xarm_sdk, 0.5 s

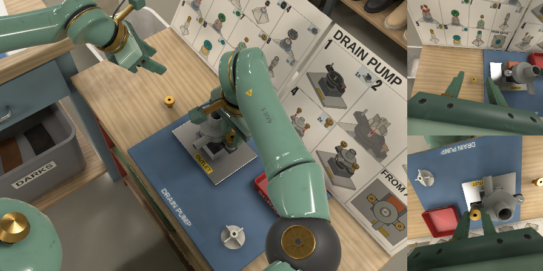R 608 5 141, -1 1 -100, 23 97 1, 25. L 637 247 179, 53 -26 -81, -43 -90 1, 49. Base. Camera 255 -184 831, 40 30 -87, 62 -78 2
right.set_servo_cartesian([608.3, 4.8, 140.5, 179.7, -0.5, 166.9])
right.set_gripper_position(195)
left.set_servo_cartesian([636.5, 246.6, 179.3, 179.3, -36.4, -24.9])
left.set_gripper_position(380)
base.move(0.0, 0.0, 0.0)

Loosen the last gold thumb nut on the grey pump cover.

right.set_servo_cartesian([608.5, 4.1, 139.8, 179.6, -0.5, 167.0])
right.set_gripper_position(279)
left.set_servo_cartesian([636.7, 246.6, 179.2, 179.3, -36.4, -24.9])
